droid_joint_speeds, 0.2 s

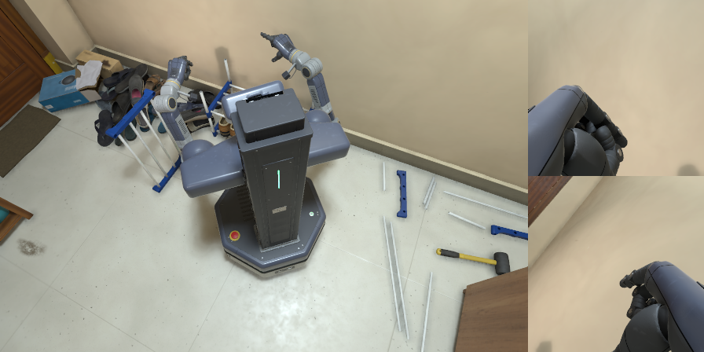R joints 43 50 -31 113 57 -55 -4, 559 -174 678, 74 41 -54, 48 26 84, 72, tips 15 -12 123, 15 106 124, 6 44 74, -10 40 67, -21 39 60. L joints 18 45 -1 113 50 -70 -16, 560 170 680, 74 -40 -54, -48 26 -84, 0, tips 21 -44 81, 17 -48 124, 7 -43 74, -10 -40 66, -23 -39 60. Torso joints 19. Base. Camera -536 101 1586, 47 -8 -88, -27 -96 -5

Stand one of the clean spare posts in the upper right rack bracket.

[0.00, 0.00, 0.00, -0.01, 0.00, 0.00, 0.00, 0.25, 0.000, 0.000, 0.000, 0.000, 0.000, 0.000, 0.000, 0.000, 0.000, 0.000, 0.000, 0.000, 0.000, 0.000, 0.000, 0.00, 0.00, 0.00, -0.01, 0.00, 0.01, -0.01, 1.00, 0.000, 0.000, 0.000, 0.000, 0.000, 0.000, 0.000, 0.000, 0.000, 0.000, 0.000, 0.000, 0.000, 0.000, 0.000, 0.000, -0.084, -0.104, -0.37]
